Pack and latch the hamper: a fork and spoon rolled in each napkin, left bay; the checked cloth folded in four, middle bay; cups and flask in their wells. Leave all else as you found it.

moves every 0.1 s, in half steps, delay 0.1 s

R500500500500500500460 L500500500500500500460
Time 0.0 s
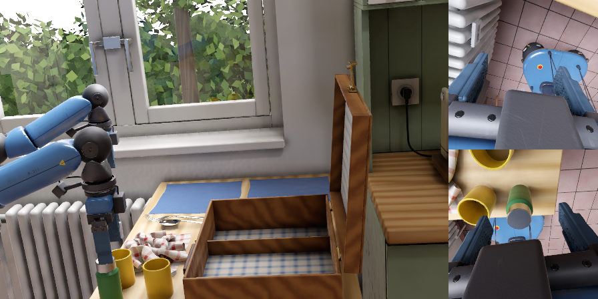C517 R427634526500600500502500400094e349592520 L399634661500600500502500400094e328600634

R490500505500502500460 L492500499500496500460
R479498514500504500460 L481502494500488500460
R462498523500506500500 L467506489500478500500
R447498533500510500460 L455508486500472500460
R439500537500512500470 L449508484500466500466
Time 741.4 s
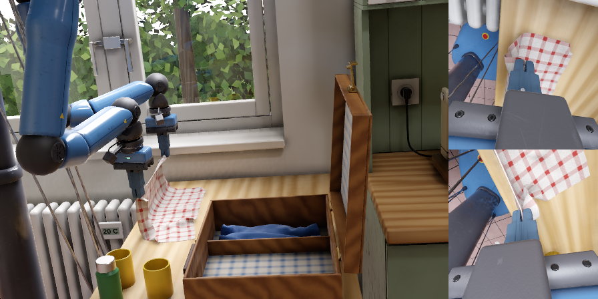C517 R430636610501600506594502467002e398578534 L440636697500600500599500490002e367587666

R516502499498532502500 L516502497
R516504499498532502500 L516502499
R516504499498534500500 L518504499
R516504499498534500500 L518504499
R516506499498532502500 L516504499
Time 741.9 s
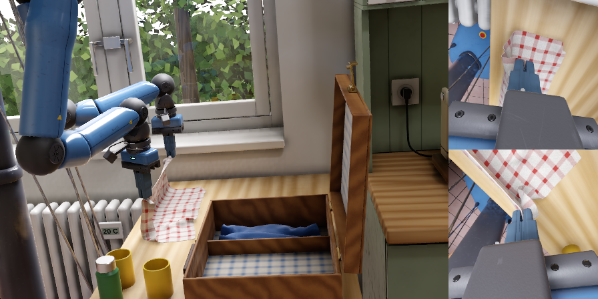C517 R435637610500600504579502439002e396580538 L444637697500600500599500490002e371587668

R516506501498532502500 L516506499
R516506501498534500500 L516508497
R518508500498534500500 L516508497
R518508500498532500500 L518508499
R518510499496532500500 L518508499
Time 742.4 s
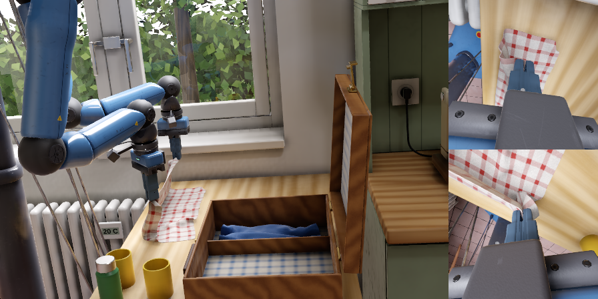C517 R439639610500600503556502417002e396581542 L449639696500600500599500490002e374586669

R516510499496532500500 L516508499
R512506501498524500500 L512508499
R508504499498516500500 L508506499
R504502500
R500500500500502500500
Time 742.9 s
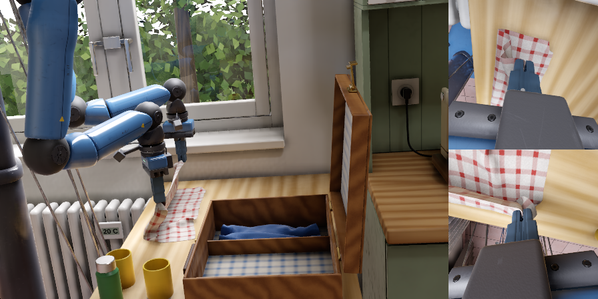C517 R443641610500600500534500406002e396582545 L453641696500600500599500490002e377586670

hold
hold
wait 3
R504502500500502500500 L504502500
R508504497500506500500 L508504499
R512508497500508500500 L510508499
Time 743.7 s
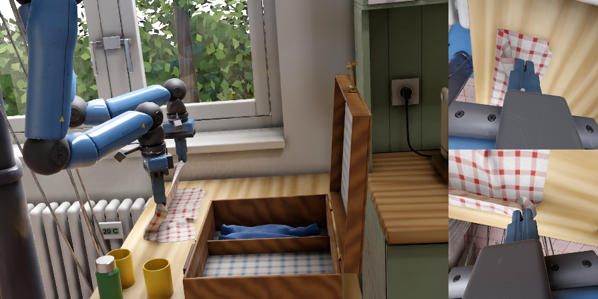C517 R444641610500600500532500405002e396582546 L453641696500600500599500490002e378586670

R516512497500508500500 L512510499
R516512497500510500500 L516512499
R516512495500510500500 L516512499502500498500
R516514495500508500500 L514514499
R516514497498508500500 L512514499500500500500
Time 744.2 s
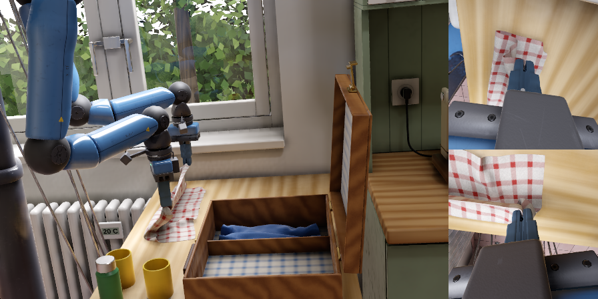C517 R448644610500600500524500403002e396583548 L457644695500600500599500490002e380586670

R516514497498508500500 L512514499
R514514497500508500500 L512516499
R514514497500508500500 L512516499
R512516495500506500500 L510516499
R512516495500506500500 L508518499
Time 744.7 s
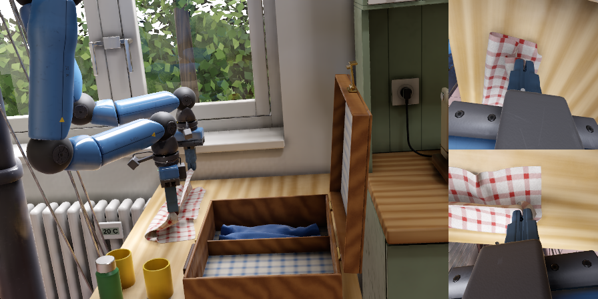C517 R452648609500600500517500401002e397584552 L460649695500600500599500490002e383585671

R512516497500506500500 L508518499
R512516497498506498500 L510518499
R510518497498504498500 L508518501
R508518497500504500500 L508518501
R508516497 L506518500
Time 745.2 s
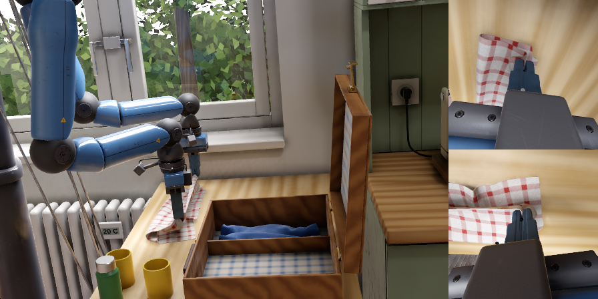C517 R455653608500600500512500401002e397584554 L462654694500600500599500490002e386584672

R506512498 L504514500
R504508498 L502510502
R502504498498502500500
hold
hold
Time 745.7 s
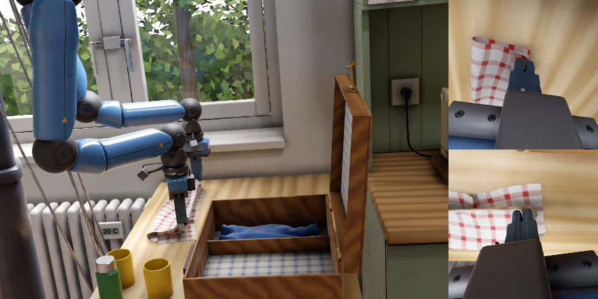C517 R457656608500600500511500401002e398585555 L463658694500600500599500490002e388584672

hold
R498498498 L496496502
L492494503
R496496498500498500500 L488490503502498500500
L484488503
R496496498 L482488503500498500500
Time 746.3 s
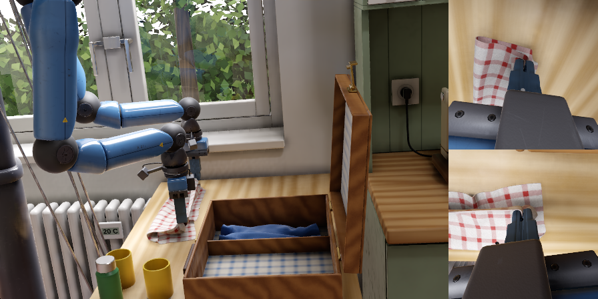C517 R456656608500600500511500401002e398585555 L462657694500600500600500490002e386584672

R496496498 L480490504500498502500
R496496500 L480492504500496502500
R496498500500498498500 L480494504
L480496504502496500500
R496500498498498500500 L478498504
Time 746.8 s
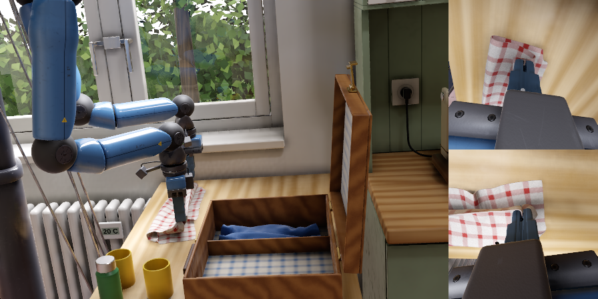C517 R456655609500600501512501401002e398584554 L457654694500600500600500492002e382585671

R494500499 L478498504500496500500
R494500499 L478498504
R494500499500498500500 L478498502500496500500
R494500499 L478500502
L484502503502496500500
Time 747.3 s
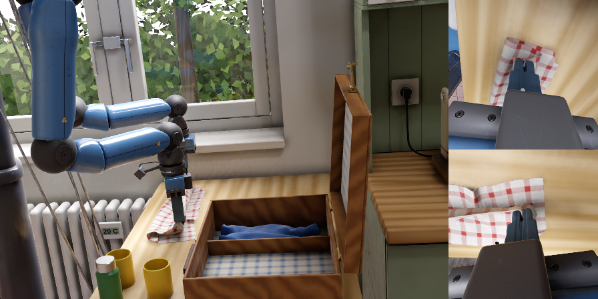C517 R455655609500600501513500401002e398584554 L452654695500600500600500496002e376586669

R498502498 L488506503502494502500
R498506498 L496512502500494502500
R500506496 L504514502
R502506496 L506512501
L504508502
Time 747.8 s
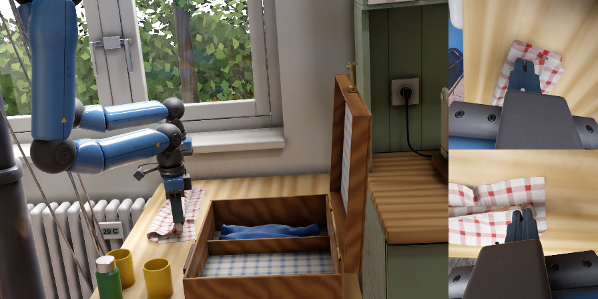C517 R454656609500600501514501401002e398584554 L450656695500600500600500500002e375586669

hold
hold
L500498502
hold
hold
